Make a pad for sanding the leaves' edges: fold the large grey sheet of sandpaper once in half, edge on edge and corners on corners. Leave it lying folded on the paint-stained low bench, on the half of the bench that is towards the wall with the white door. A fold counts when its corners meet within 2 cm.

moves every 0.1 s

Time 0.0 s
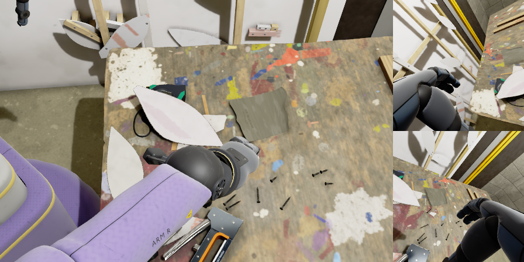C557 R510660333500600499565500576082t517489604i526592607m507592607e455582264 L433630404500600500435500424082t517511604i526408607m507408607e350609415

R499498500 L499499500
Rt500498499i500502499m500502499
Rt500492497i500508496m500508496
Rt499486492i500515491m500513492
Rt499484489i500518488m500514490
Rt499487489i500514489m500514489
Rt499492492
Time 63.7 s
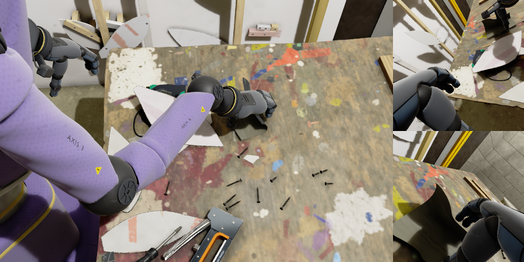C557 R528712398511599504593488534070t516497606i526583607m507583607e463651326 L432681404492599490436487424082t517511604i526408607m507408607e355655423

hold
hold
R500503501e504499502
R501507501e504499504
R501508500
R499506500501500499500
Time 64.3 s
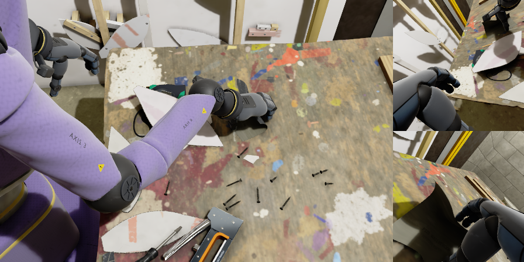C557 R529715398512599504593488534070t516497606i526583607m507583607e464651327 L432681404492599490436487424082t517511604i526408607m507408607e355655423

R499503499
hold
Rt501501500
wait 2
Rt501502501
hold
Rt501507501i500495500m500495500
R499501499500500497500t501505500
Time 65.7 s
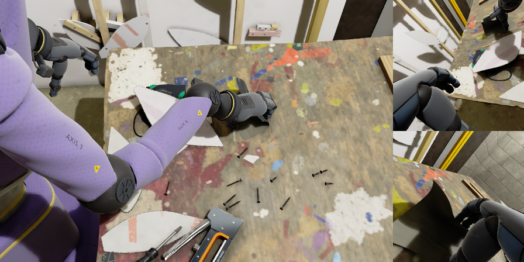C557 R530714399518598508592480534065t516497605i526577606m507577606e462652327 L432681404492599490436487424082t517511604i526408607m507408607e355655423

hold
hold
Rt501507501
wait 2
R498502498501501497500
R497502498501501496500
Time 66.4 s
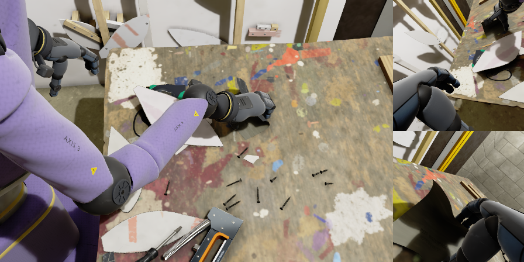C557 R529714399521597508592477533061t516498605i526576607m507576607e461653327 L432681404492599490436487424082t517511604i526408607m507408607e355655423

R496502498501500495500
R496502498502500494500
R496502497502500493500i500498500
R496503497502500494500
Rt501505500m500499500
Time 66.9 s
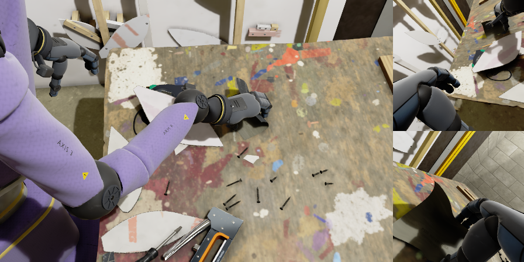C557 R528713398529595511589469533058t516502606i526575607m507575607e457654325 L432681404492599490436487424082t517511604i526408607m507408607e355655423

R499504498501501497500
Ri500498500
Rt501505501i500498500m500499500
Rt501506501i500497500m500499500
Rm500499500
Rt502508501i500497500m500499500
R498504498t502508500i500497499
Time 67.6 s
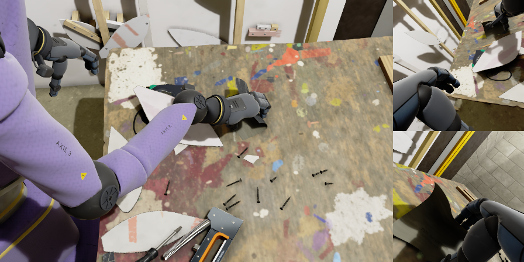C557 R528713398529595512589468532054t515502606i526572607m507572607e456654325 L432681404492599490436487424082t517511604i526408607m507408607e355655423

R497504497
R496504497500500497500t502508500i500497500m500499500
R497503497501500496500t501507500i500496500m500498500
R496503497501500496500t501506500i500495500m500497500
R497504498501500496500t501506500i500495500m500497500
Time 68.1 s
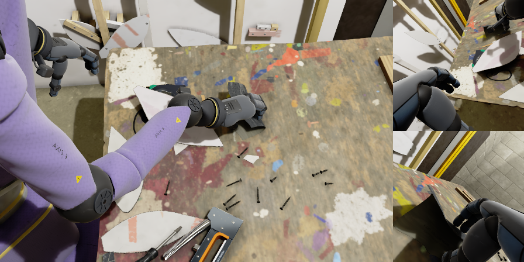C557 R526713398533594512588465533042t516510605i526569606m507569606e453655324 L432681404492599490436487424082t517511604i526408607m507408607e355655423

hold
R499503498m500498500
Ri500497500m500498500
Rt501501500
hold
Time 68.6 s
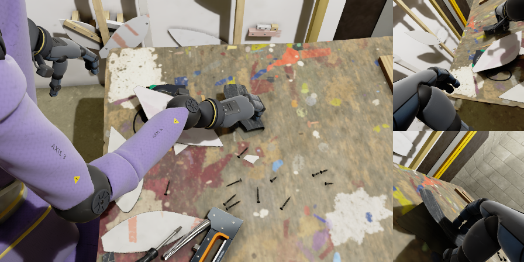C557 R526714398534593513587464532036t517514605i526565607m507565607e452655324 L432681404492599490436487424082t517511604i526408607m507408607e355655423

Rm500499500
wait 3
R501503499498501505500
R502504499496501510500
R502503499497500508500i500499500m500499500
hold
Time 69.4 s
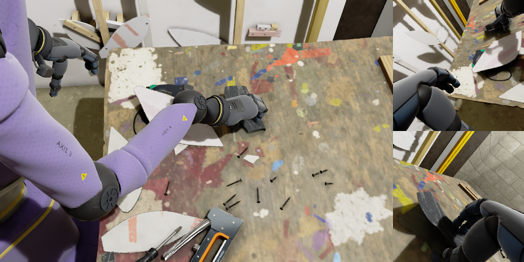C557 R526714398525596510591473533035t517514605i526565607m507565607e456654325 L432681404492599490436487424082t517511604i526408607m507408607e355655423

R499502498499500501500
hold
hold
R500503499498500504500
R501505499496500509500
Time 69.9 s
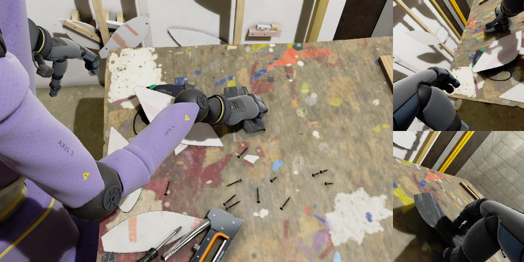C557 R526715398522597508591477533034t517515605i526565607m507565607e458654325 L432681404492599490436487424082t517511604i526408607m507408607e355655423

R501505499495500512500i500499500
R501506499495500513500
R501505499495500513500m500499500
R500504498494500513500
R500503498494500515500t500496500i500507500m500507500
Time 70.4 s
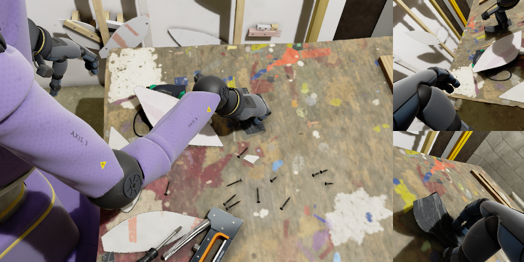C557 R527716398500600500594500534032t517514605i526563606m507563606e466651329 L432681404492599490436487424082t517511604i526408607m507408607e355655423

R500502498494500515500t500495500i500510500m500510500
R499502498496500510500i500512500m500512500
Ri500511501m500511501
Ri500510501m500510501
hold
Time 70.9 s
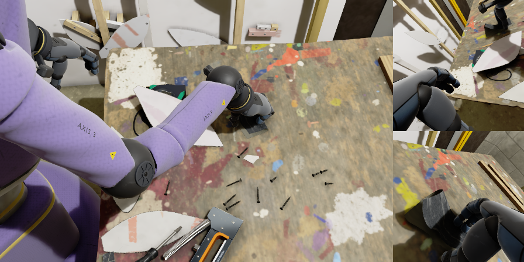C557 R527715398487599496593514534045t517510605i526570605m507570605e470648332 L432681403492599490436487424082t517511604i526408607m507408607e355655423

hold
Ri500506502m500506502
R499501498
R499494498
R500487499i500503501m500503501
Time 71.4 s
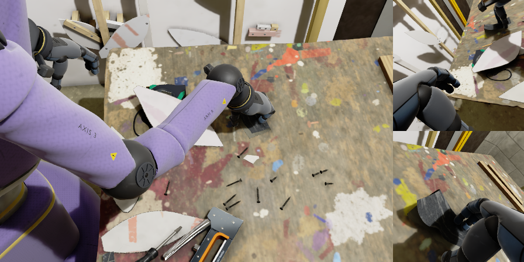C557 R527714398486599495593514534051t517509605i526576607m507576607e470648331 L432681404492599490436487424082t517511604i526408607m507408607e355655423

R502481500
R505478502i500498500m500497500
R510477504i500495499m500495499
R513479507500501499500i500495499m500495499
R512485513502503494500i500496499m500496499
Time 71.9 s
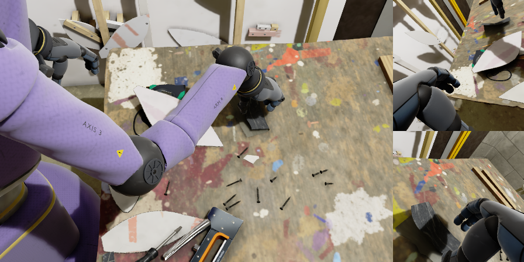C557 R532703400487599496593513533047t517509605i526572607m507572607e474647332 L432681403492599490436487424082t517511604i526408607m507408607e355655423

R508491515503504492500
R503495509
hold
hold
R499499500
R500498507500501499500t500505500i500495500m500495500e503497508
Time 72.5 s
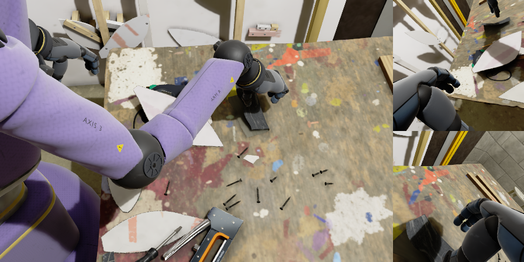C557 R534702404493600498595507530046t517509605i526571606m507571606e473647335 L432681403492599490436487424082t517511604i526408607m507408607e355655423

R501494524500504497500
R502493534501505496500i500495500m500495500
R499499530501503497500t500501500i500499500m500499500
R494506516501501495500t500505500i500496500m500498500
R485511504502500491500t499500500i500499500m500499500
